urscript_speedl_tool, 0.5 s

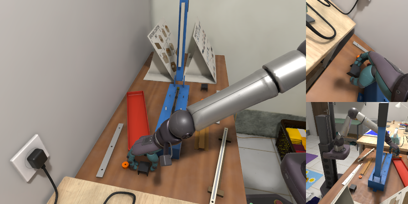R -54 569 406, -3 100 1, -97 -3 23, 44, tips 15 17 124, 24 76 125, 7 76 126, -10 41 65, -21 39 59. Base. Camera 596, -2 59 81, 100 4 0

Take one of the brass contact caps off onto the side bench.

speedl(in_tool([-0.002, -0.009, -0.061, 0.00, 0.00, 0.00]), a=5)
rq_move(138)
set_thumb([0.000, 0.000, 0.000])
set_index([0.000, 0.000, 0.000])
set_middle([0.000, 0.000, 0.000])
set_ring([0.000, 0.000, 0.000])
set_little([0.000, 0.000, 0.000])
set_base([0.000, 0.000, 0.000])
